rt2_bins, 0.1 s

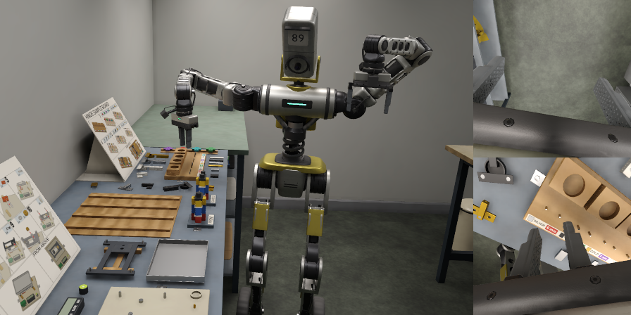R 201 -426 142, -4 4 -100, -57 -82 -1, 28. L 326 238 351, 0 0 -100, 0 100 0, 110. Base. Camera 1791 24 595, -95 -14 -29, -16 99 4

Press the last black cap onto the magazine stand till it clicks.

0 114 116 127 129 130 96 190 128 128 128 128 128 128 0 128 128 128
